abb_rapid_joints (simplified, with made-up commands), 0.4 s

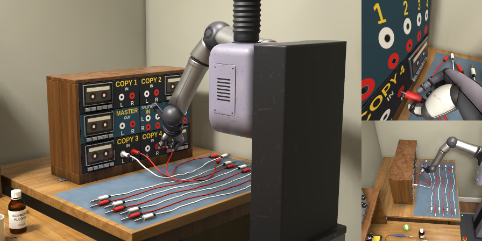R joints 111 13 13 90 60 43 29, 604 -229 873, 67 14 -72, -2 -98 -21, 11, tips 13 22 104, 13 55 106, 6 36 62, -9 34 55. Torso joints 820. Base. Camera -802 1023 1334, 71 -68 -19, -69 -72 0
MoveAbsJ [110.9,12.9,13.1,90.1,59.8,43.2,28.9], v10, fine, tool0;
g_MoveTo 10.9;
Set_thumb [13.0,22.4,104.3];
Set_index [12.8,55.5,105.7];
Set_middle [5.7,36.3,62.0];
Set_ring [-8.7,34.0,55.1];
Set_torso [819.8];
Set_base [0.0,0.0,0.0];

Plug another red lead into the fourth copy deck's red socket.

MoveAbsJ [112.5,13.6,12.8,95.1,56.5,45.0,33.0], v50, fine, tool0;
g_MoveTo 0.1;
Set_thumb [13.1,31.1,102.0];
Set_index [13.7,45.3,102.7];
Set_middle [5.6,37.1,61.8];
Set_ring [-8.7,33.4,54.8];
Set_base [0.2,0.0,0.0];
